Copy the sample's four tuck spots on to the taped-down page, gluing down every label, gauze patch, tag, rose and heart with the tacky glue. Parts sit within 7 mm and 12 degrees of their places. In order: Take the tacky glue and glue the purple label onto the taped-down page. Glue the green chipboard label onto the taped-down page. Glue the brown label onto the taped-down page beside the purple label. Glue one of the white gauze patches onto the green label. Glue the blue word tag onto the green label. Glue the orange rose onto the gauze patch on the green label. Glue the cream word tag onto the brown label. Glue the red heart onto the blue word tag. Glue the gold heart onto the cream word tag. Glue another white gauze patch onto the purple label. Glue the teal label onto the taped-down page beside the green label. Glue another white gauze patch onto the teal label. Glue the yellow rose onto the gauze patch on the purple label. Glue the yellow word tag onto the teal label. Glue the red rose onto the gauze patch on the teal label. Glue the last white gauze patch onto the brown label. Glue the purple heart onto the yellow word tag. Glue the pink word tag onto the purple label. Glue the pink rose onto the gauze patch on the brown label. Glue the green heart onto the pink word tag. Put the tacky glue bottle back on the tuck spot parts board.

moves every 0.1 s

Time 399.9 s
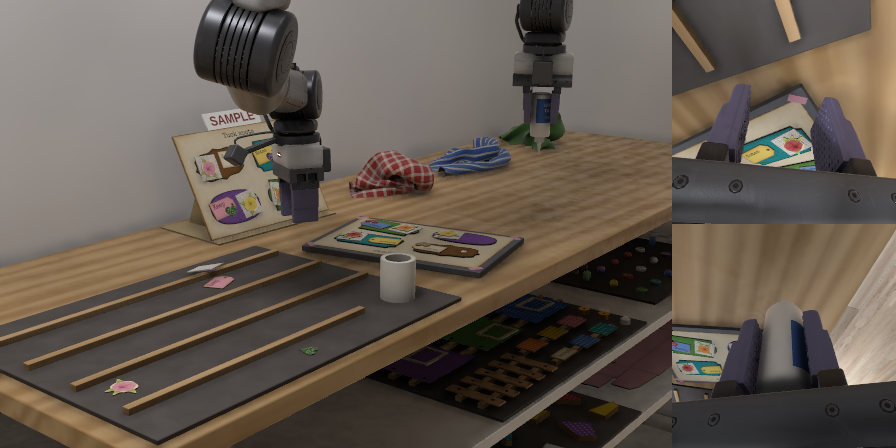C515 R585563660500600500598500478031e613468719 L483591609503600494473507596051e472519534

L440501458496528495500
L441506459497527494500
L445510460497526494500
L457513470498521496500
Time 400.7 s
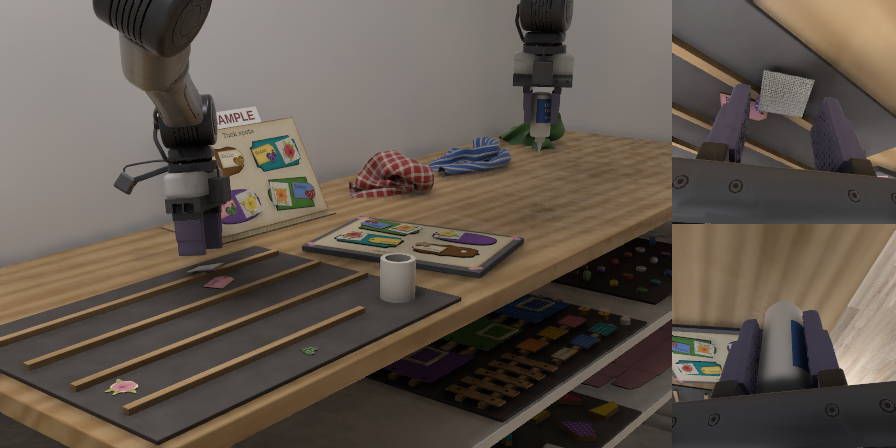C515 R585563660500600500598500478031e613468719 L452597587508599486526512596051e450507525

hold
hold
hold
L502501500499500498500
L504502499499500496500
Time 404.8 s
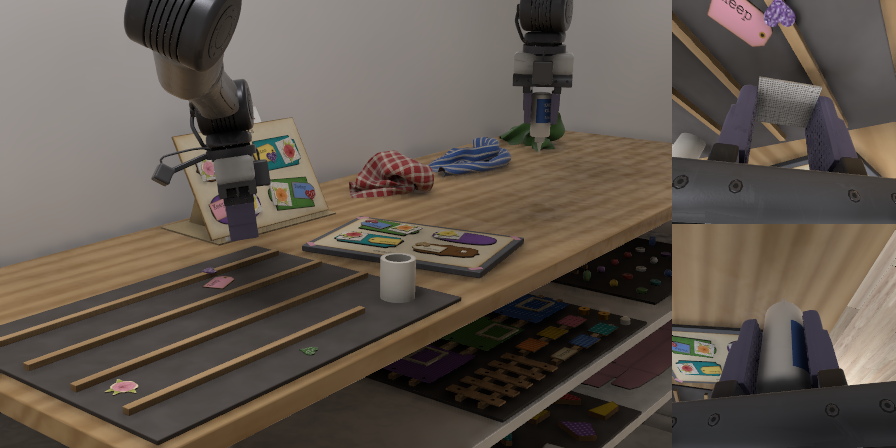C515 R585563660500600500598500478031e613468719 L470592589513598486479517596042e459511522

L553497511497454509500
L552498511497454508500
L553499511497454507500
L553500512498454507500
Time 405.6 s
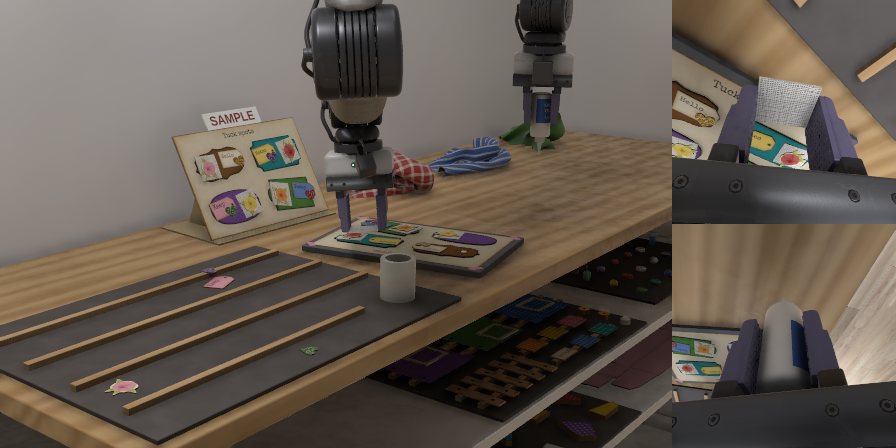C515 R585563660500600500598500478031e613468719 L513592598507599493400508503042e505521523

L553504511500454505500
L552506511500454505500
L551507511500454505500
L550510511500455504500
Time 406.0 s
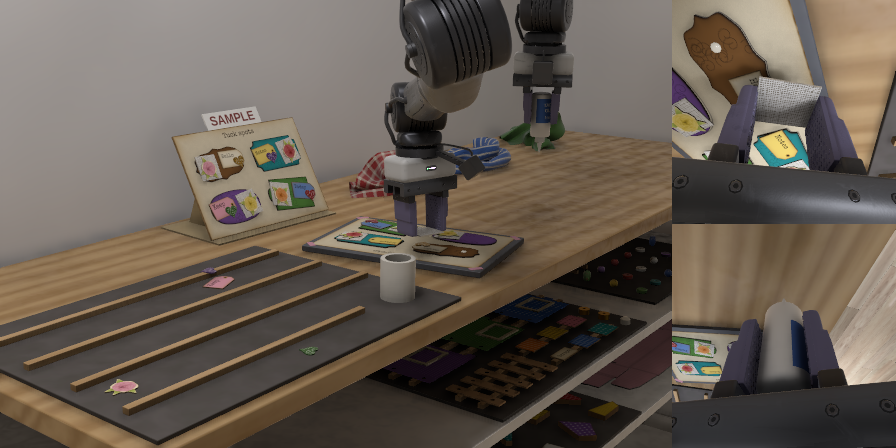C515 R585563660500600500598500478031e613468719 L534594602504600496419501441042e533517528

L546513509501458503500
L532514507501468502500
L517513504501479502500
L505511502501490501500
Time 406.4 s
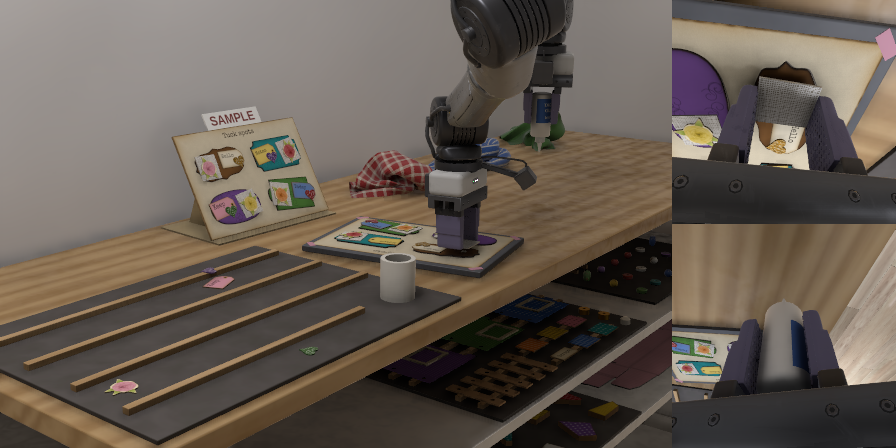C515 R585563660500600500598500478031e613468719 L545600605502600499449500414042e548511536

L502509500
L500507500500500500500
L499504500
hold
hold
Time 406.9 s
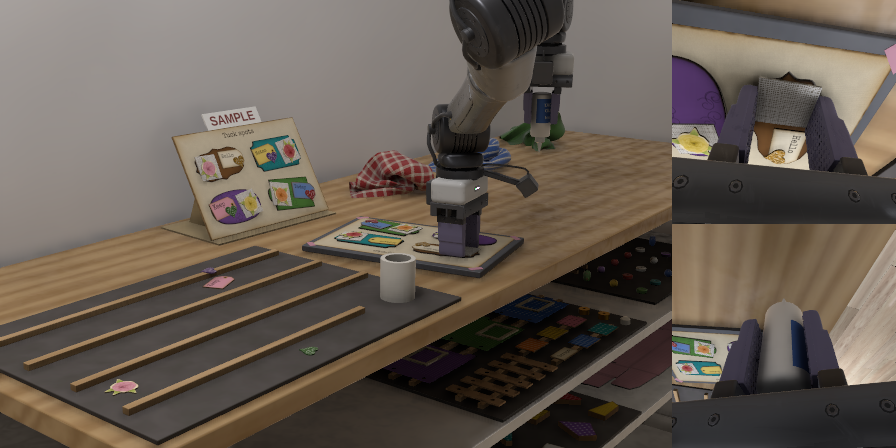C515 R585563660500600500598500478031e613468719 L545602605502600499450500414042e548511537

L500501500500500500507
hold
hold
hold
R497500498 L499500499
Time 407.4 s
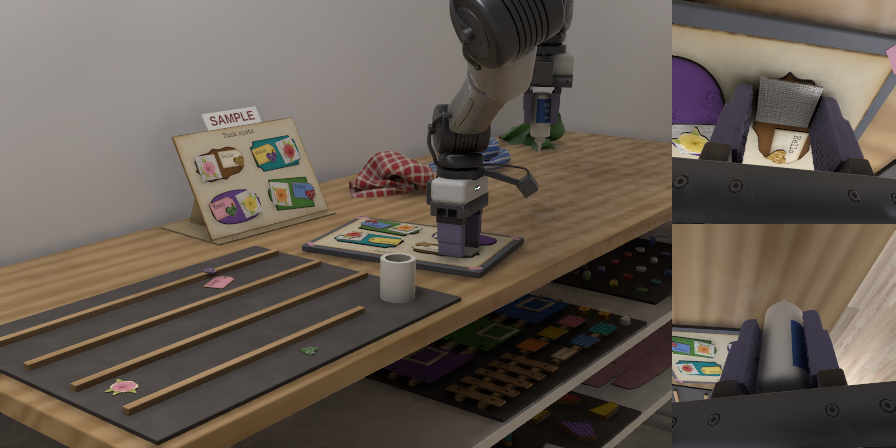C515 R585563660500600500598500478031e613468719 L546602605502600499450500414048e548511537

R488500493 L499495499
R474501485 L498489499
R456502475 L491483497
R443504467 L479482494500499500500
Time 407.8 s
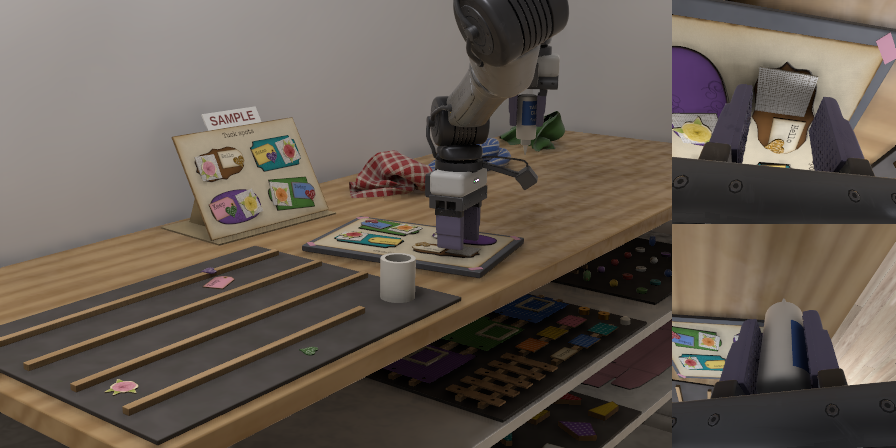C515 R575563655500600500597500478031e607476718 L544598605502600499450500414049e549510535

R436506462 L457483489500497500500
R436508462e445553478 L441486486500496501500
R436510463e442547474 L433489484500496501500
R437513465e443542470 L432492483500496500500
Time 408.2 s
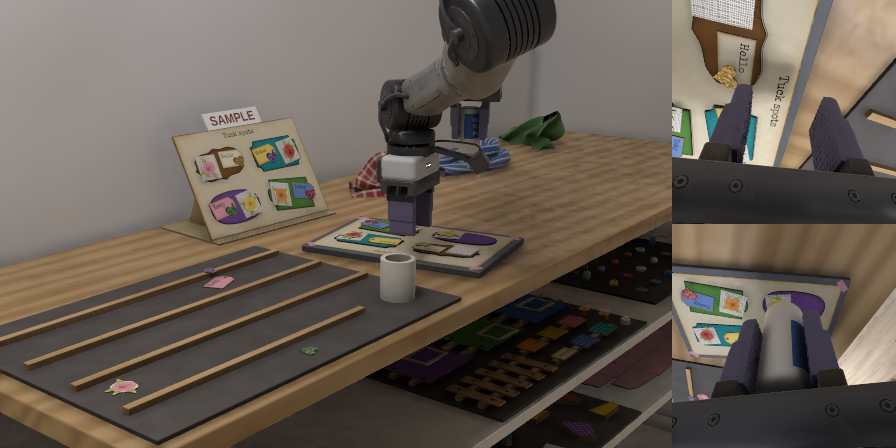C515 R549566639500600500598500478031e586498709 L523592599501600499454500411049e542512528

R439517465e446536466 L432495483500496500500
R441522465e448531464 L431498483500496501500
R445529468 L431499483500496501500
R453534473 L431500482500496501500
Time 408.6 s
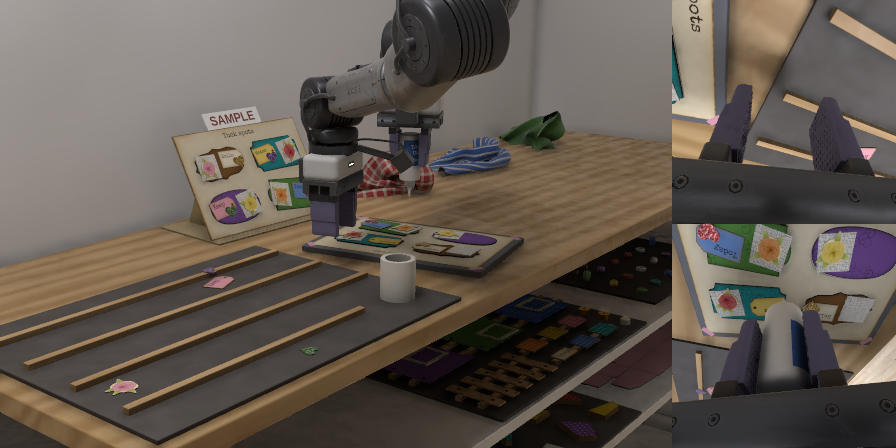C515 R525576625500600500598500478031e565511694 L495591592501600499459500409049e529517523

R471532483 L432502483500496501500
R487526493 L433504484500496500500e458508496
R498521499 L435507485500496500500e457507498
R500516500 L440510485500496501500
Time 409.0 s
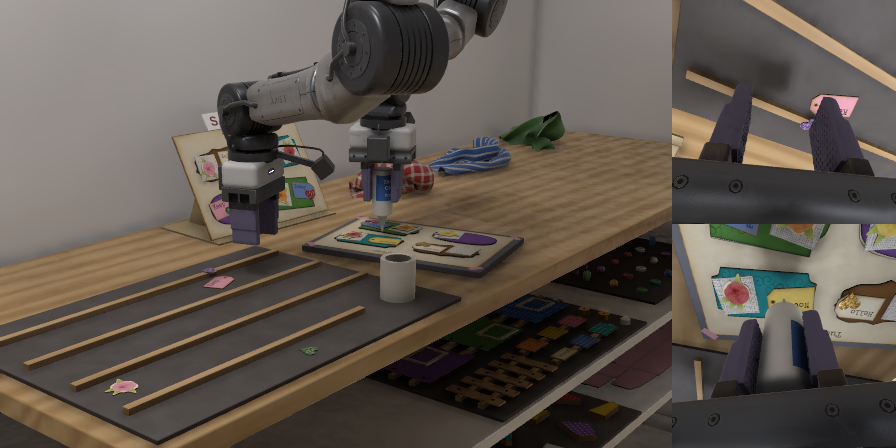C515 R517587621500600500598500478031e558515686 L468592585501600500464500407049e512520522

R501508500 L456512488500497501500
R501501500 L474511493500498500500
R503493499 L490507498
R504489498 L497503500
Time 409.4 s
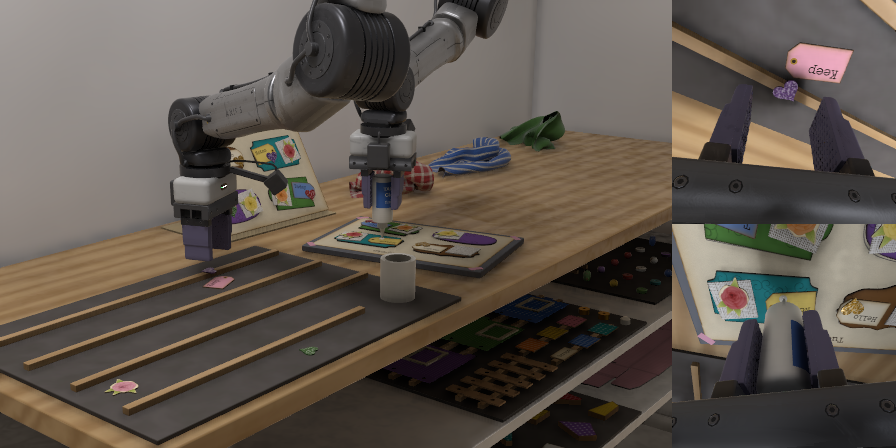C515 R518588620500600500598500478031e559515686 L455596582500600500467500406049e504521523

R503491499
hold
hold
hold
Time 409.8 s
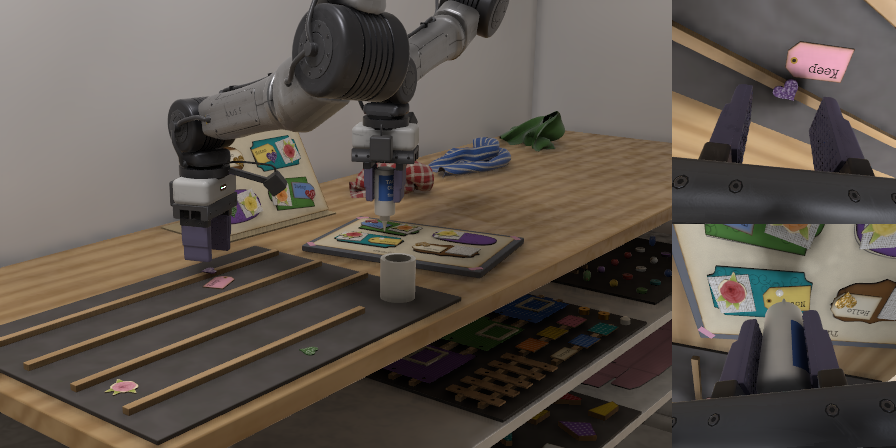C515 R518586620500600500598500478031e559515686 L455597582500600500467500406049e504521524

R519498489500500500504 L501502499500500500494
R538496479 L501504499
R551497472 L502506499500501500500
R549500474e524506487 L501507500500501500494
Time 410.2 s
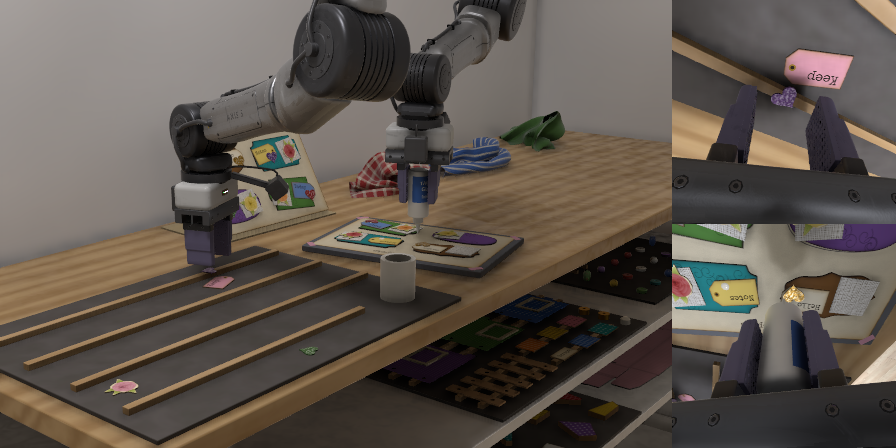C515 R533585612500600500598500478031e566517684 L455598582500600500466500406038e504522524

R547502473 L499508501
R544503474 L500510500500500500494
R530502483 L501510500
L500507500501500500497
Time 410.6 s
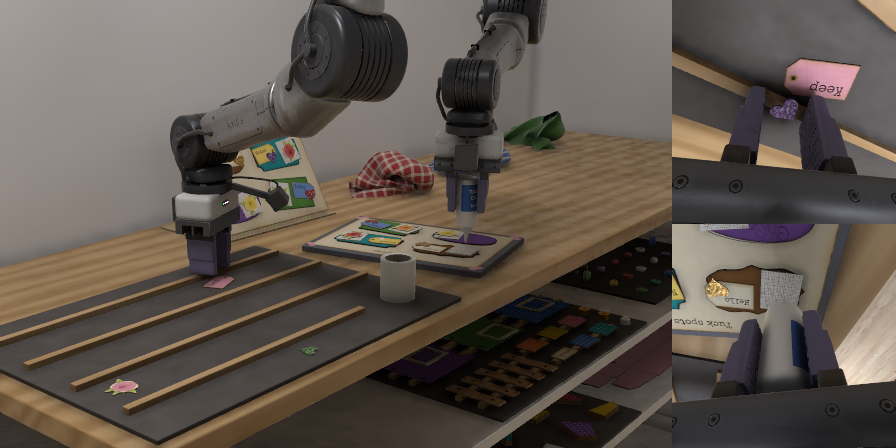C515 R548586604500600500598500478031e575519678 L455602582500600500466500406028e503522525

L499503501
hold
hold
R500507500500500500507 L499501500500500500497
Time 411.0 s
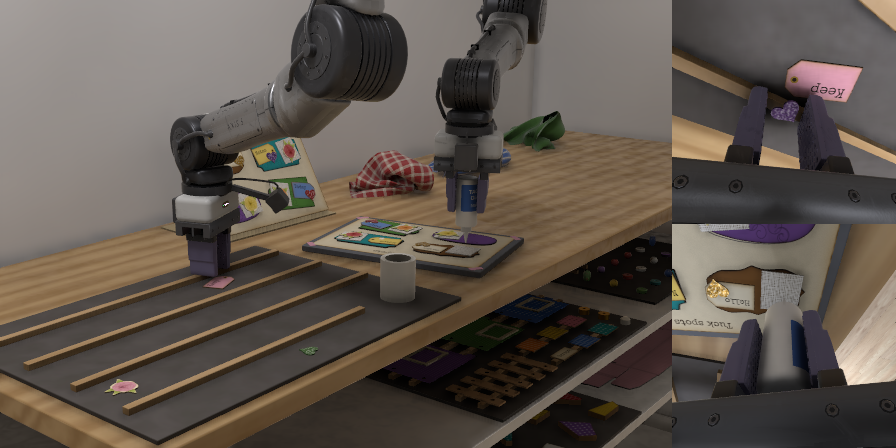C515 R548586604500600500598500478031e575519678 L455602582500600500467500406025e503522525

R501512500
R501509500 L499501501500500500497
hold
R501495502 L499501501500501500497
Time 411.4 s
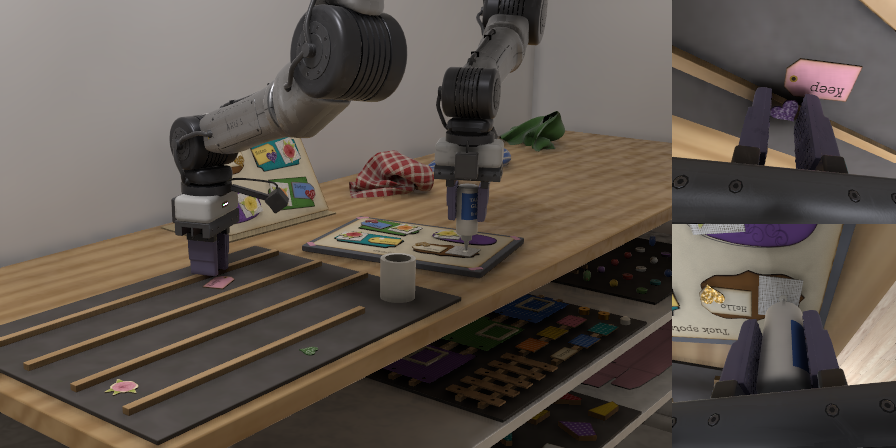C515 R548589604500600500598500478031e575519677 L455602582500600500467500406020e503522525

R503489506
R508488518 L500501501500500500497
R513493529
R517500537e514484531
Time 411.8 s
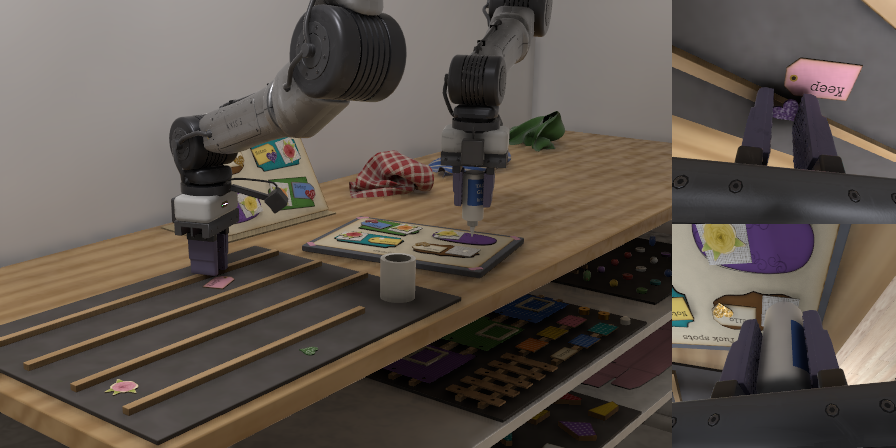C515 R552585612500600500598500478031e579516683 L455602582500600500466500406020e503522525

R517505535e513484528
R511510523
R505512509 L500501500
R500509501
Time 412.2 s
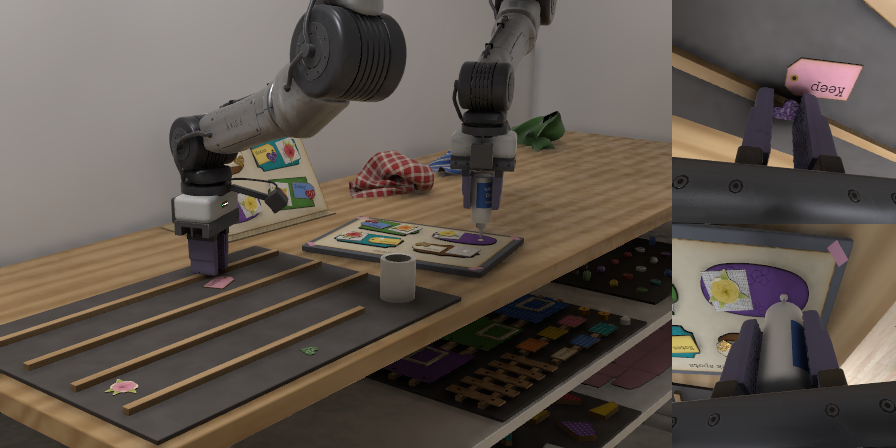C515 R555589620500600500598500478031e582512691 L455602582500600500466500406020e503522525

R500502501 L500500500
R500494500 L500496500
R500487500 L500491500
R501480501 L500484500
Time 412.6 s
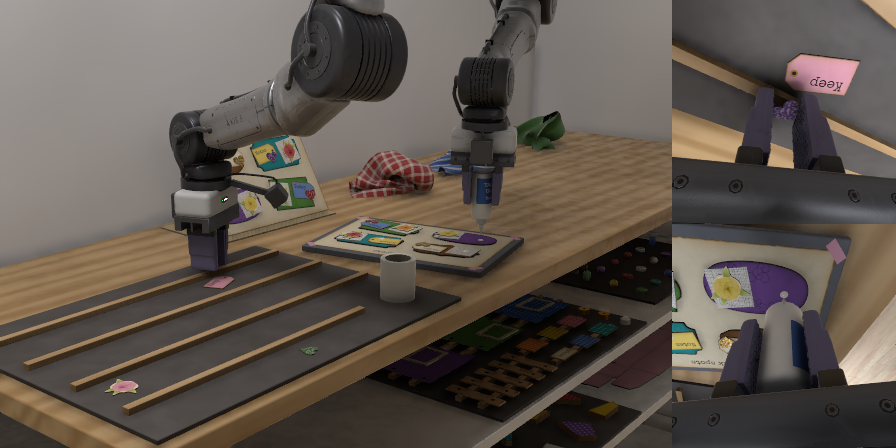C515 R555586620500600500598500478031e583512691 L455600582500600500466500406020e503522525

R502477503 L500481500
R501484502 L500486500
R500493501
hold
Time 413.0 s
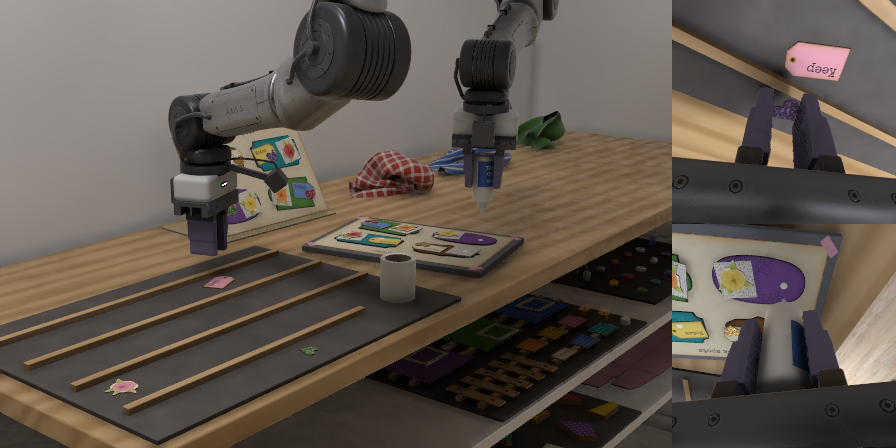C515 R556581620500600500598500478031e584510693 L455595582500600500466500406020e504521523

hold
R509480512 L506496504500508500500
R518461524 L513491508500518501500
R528457538e527464538 L526490517500530500500
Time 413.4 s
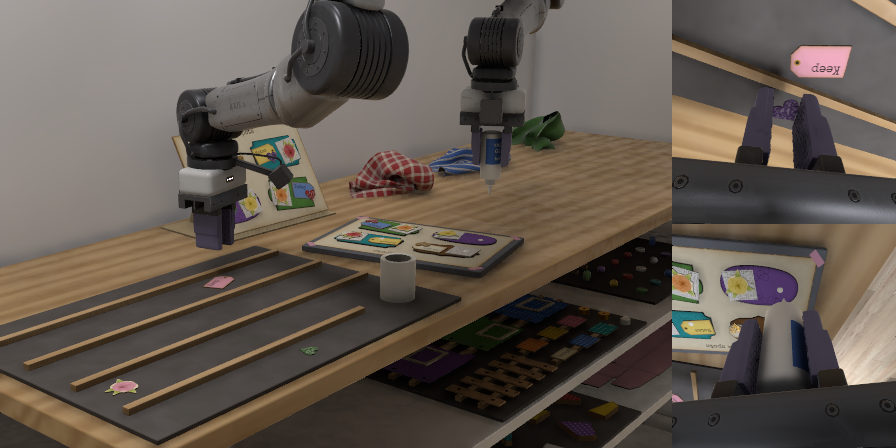C515 R561571627500600500598500478031e588506699 L459593584500600500451500413020e503521521

R532467544e531456540 L535492522500539500500
R536477548e536448538 L539494525500544500500
R538484550e538443533 L541496526500545500500
R538491550e536441528 L541497526500545500500
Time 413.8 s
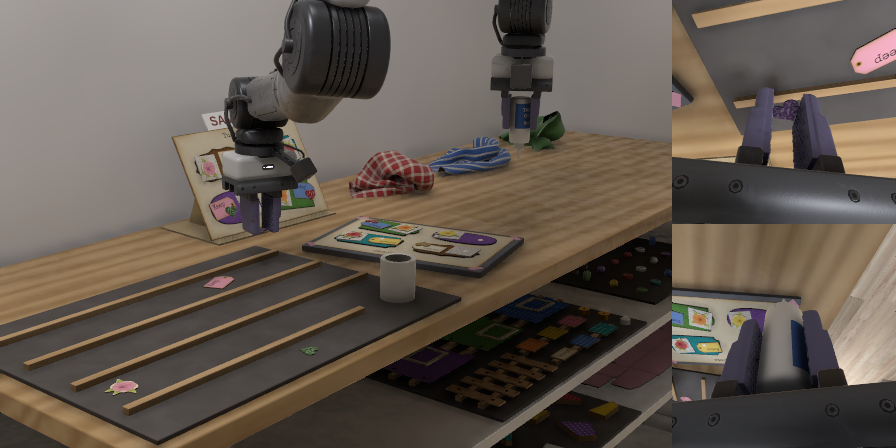C515 R575562646500600500598500478031e602486714 L474591594499600500410499457020e499520520

R534496548 L541499526500545500500
R527502536 L542501525499545500500
R517505523 L541502525499545500500
R508504511 L540502525499545500500
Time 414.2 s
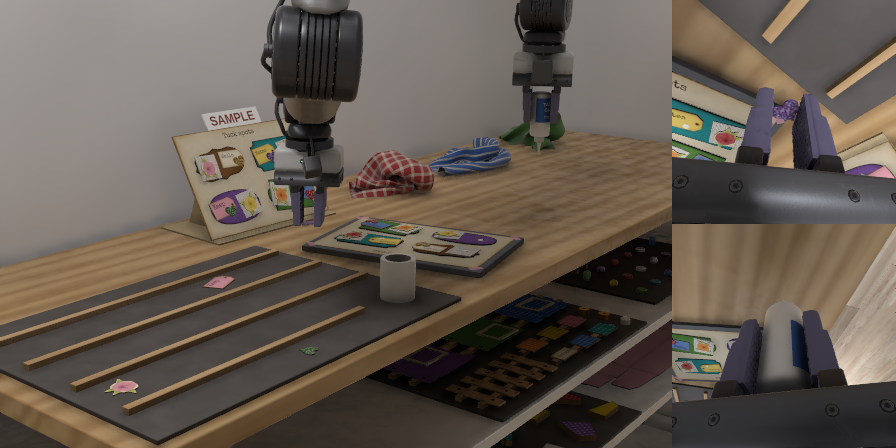C515 R585563659500600500598500478031e611469720 L491591605498600499402498520020e494522525

L540503526500545499500
L541505526500545499500
L540508525499545500500
L539511525499544500500
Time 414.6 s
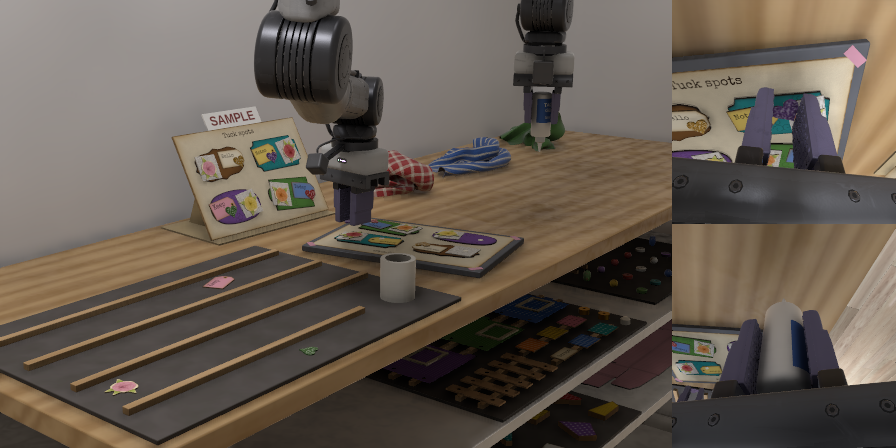C515 R585563660500600500598500478031e612468720 L508594615498600499434499575020e491524537

R500500500 L535514523499541500500
L524514515500531500500
L513514508500521499500
L505512502500510499500
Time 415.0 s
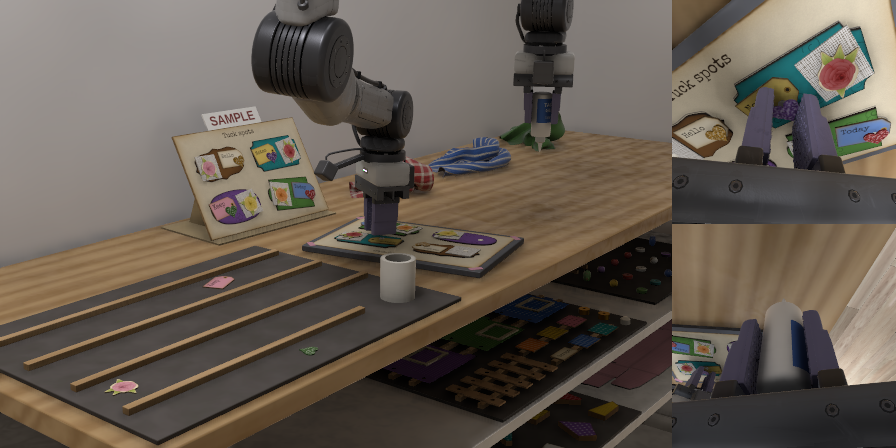C515 R585563660500600500598500478031e612468720 L517600621498600499469500595020e490525549

L502509501
L501506500500500500500
L500504500
hold
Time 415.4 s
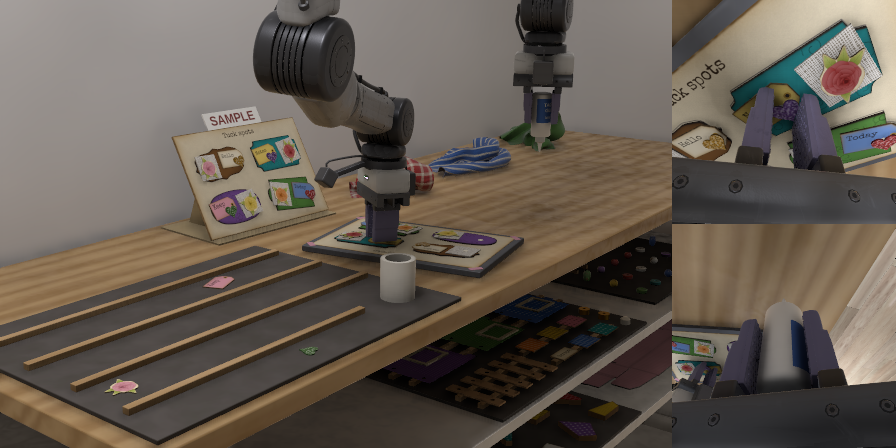C515 R585563660500600500598500478031e612468720 L517602621498600499470500595020e490525551

hold
L499501500500500500515
hold
hold
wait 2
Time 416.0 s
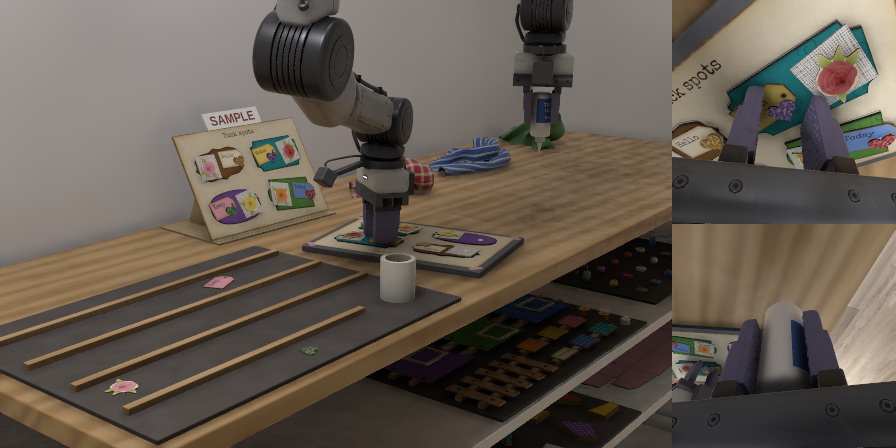C515 R585563660500600500598500478031e612468720 L517602621498600500470500595034e490525551

L501501498
L501500499
L501495499
L500489498
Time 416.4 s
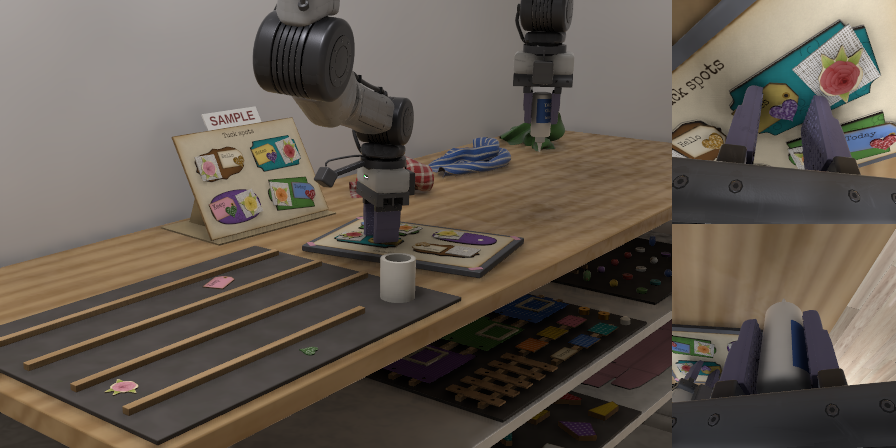C515 R585563660500600500598500478031e612468720 L517601621498600499470500595035e490525550

L494484495500502500500
L486482489500505500500
L472482477500510500500
L459484465500513499500
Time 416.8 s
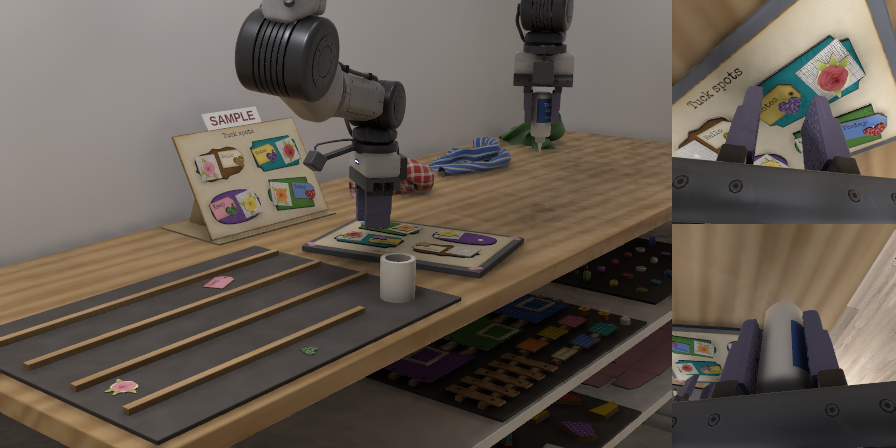C515 R585563660500600500598500478031e612468720 L512594616498600500476500597035e483523544

L451489458500514499500
L450493457500514499500
L450497457500515500500
L449500457499515500500
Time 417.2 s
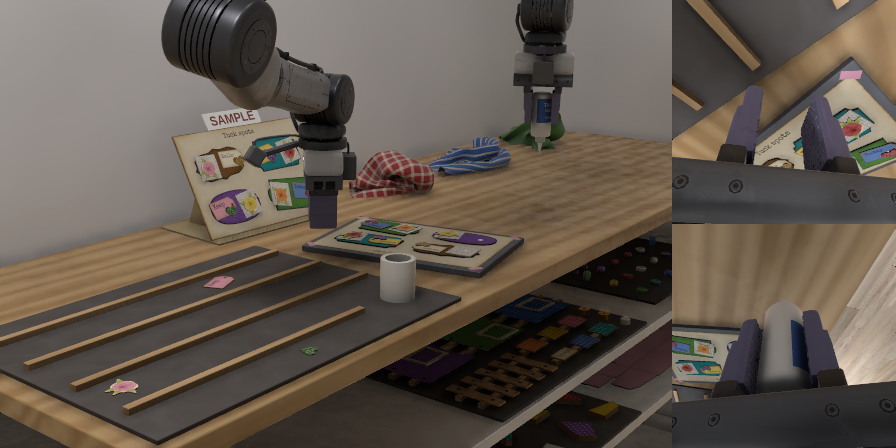C515 R585563660500600500598500478031e612468720 L492591599499600500497500600035e465515527

L450503457499515500500
L451505458500514499500
L452509458500514499500
L455513462500513500500
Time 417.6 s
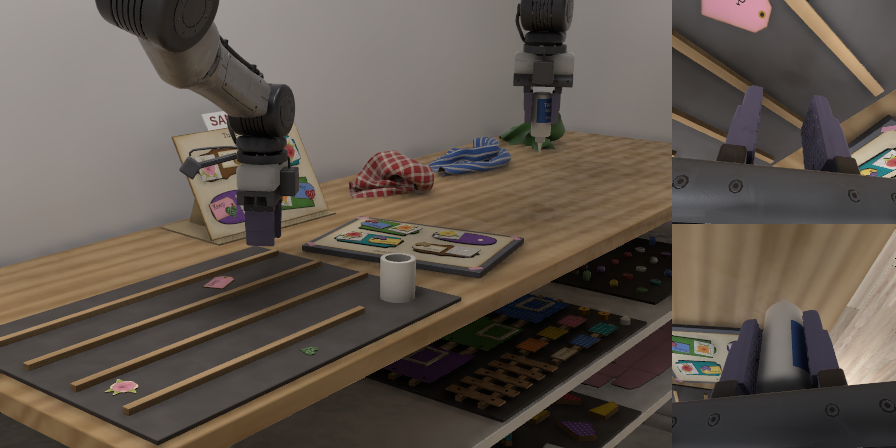C515 R585563660500600500598500478031e612468720 L472593582500600500517500599035e452504515

L468516473500510500500
L483515485500507500500
L494510494
L498504498500501500500
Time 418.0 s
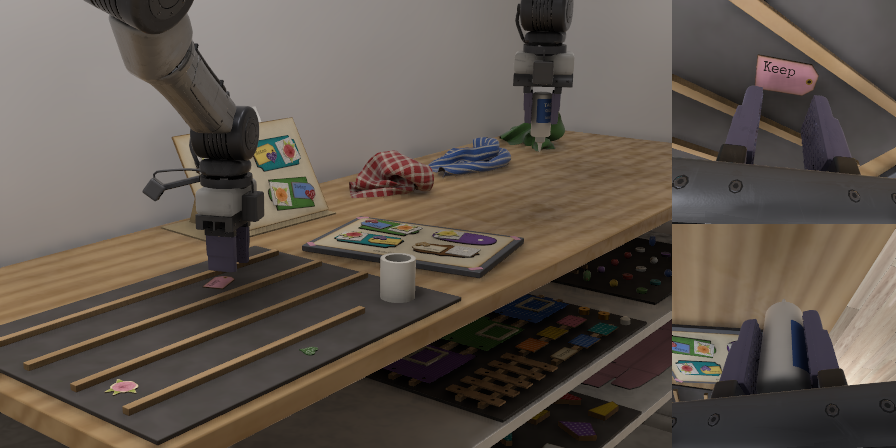C515 R585563660500600500598500478031e612468720 L463598574500600500528500596035e448500512

hold
hold
L500501501500500500524
L500502501
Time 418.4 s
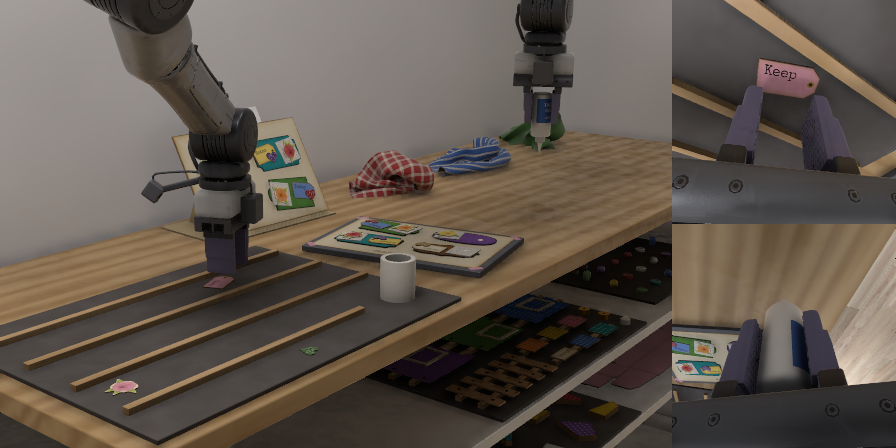C515 R585563660500600500598500478031e612468720 L462599574500600500528500596035e448500512

L500503501
L500503500
L500503500
L500503500
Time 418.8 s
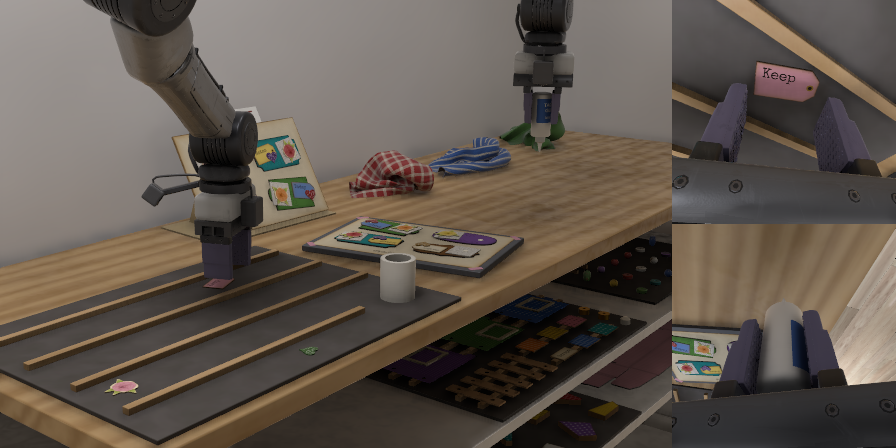C515 R585563660500600500598500478031e612468720 L462600574500600500528500596059e449501513

L500503500500501500500
L500503500
L499507500
L500510500
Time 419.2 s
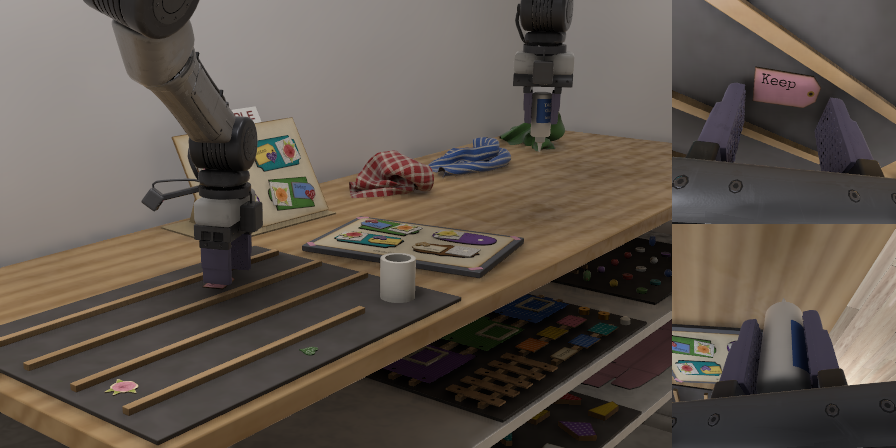C515 R585563660500600500598500478031e612468720 L462602574500600500529500596059e449501514

L500510500
R500500500 L501507500
hold
L500501500
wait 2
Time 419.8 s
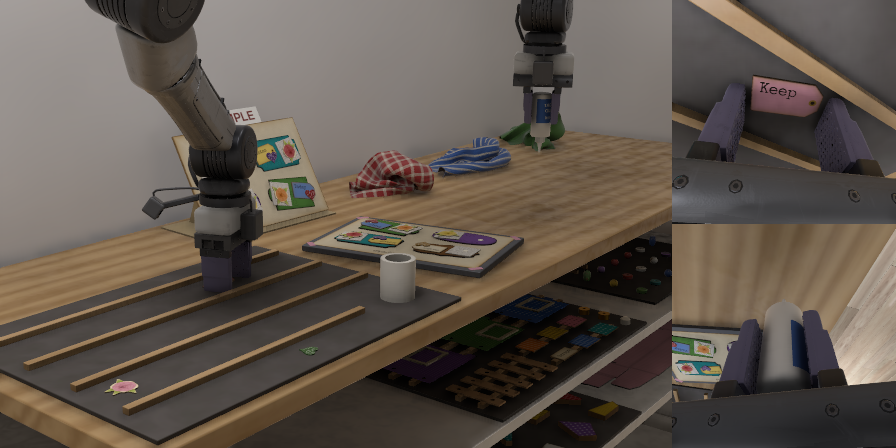C515 R585563660500600500598500478031e612468720 L462604574500600500529500596059e450503515

L500501500500500500497
hold
hold
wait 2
L500501500500500500497
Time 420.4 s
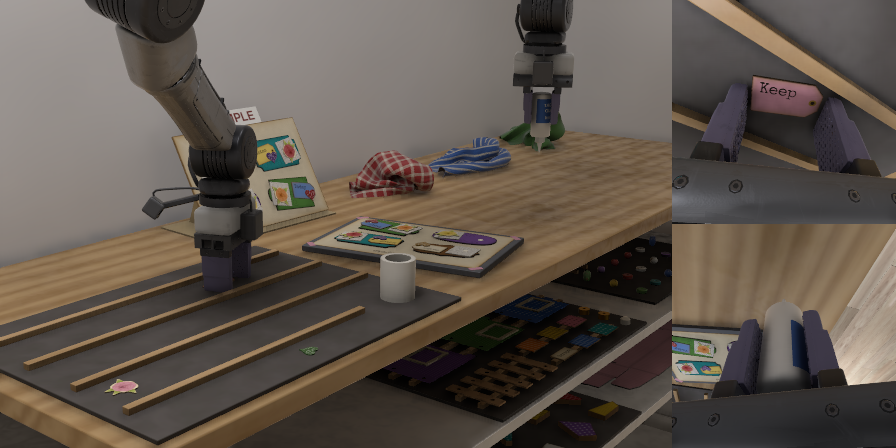C515 R585563660500600500598500478031e612468720 L462604574500600500529500596053e450503515

hold
L500501500500500500497
hold
L500501500500500500497
hold
L500501500500500500497
L500499500500500500497
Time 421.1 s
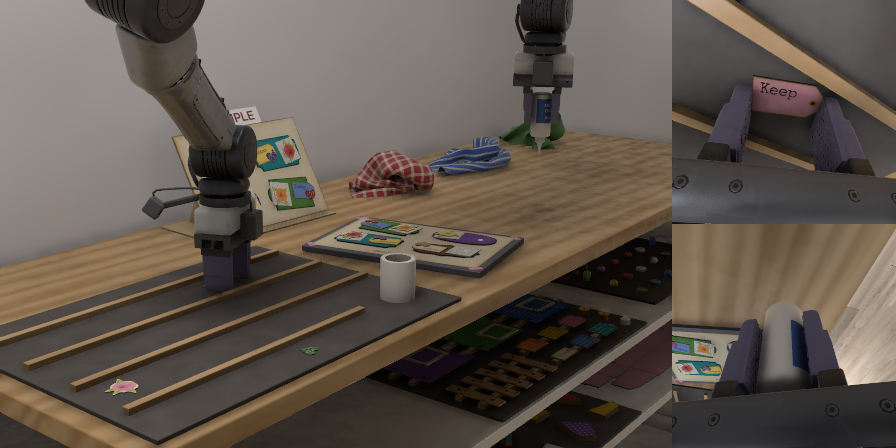C515 R585563660500600500598500478031e612468720 L462604574500600500529500596050e450503515

L500494500
L500487500500500500497
L500481500
L500483500
